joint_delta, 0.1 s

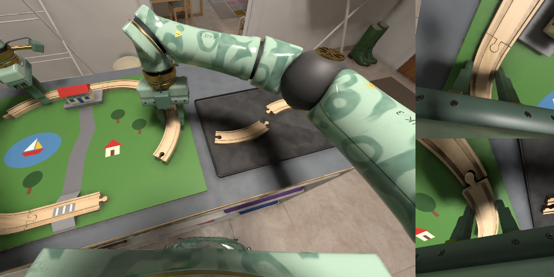R joints 99 -9 -84 68 -132 122 31, 476 103 863, -15 -3 -99, 8 -100 2, 40. L joints 115 55 -119 50 136 -94 143, 590 549 844, 0 1 -100, -85 -53 0, 39. Torso joints 200. Base. Camera 198 1 1218, 53 1 -85, 1 -100 0

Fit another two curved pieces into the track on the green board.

R498500499498500498500490 L497501502497502503494490
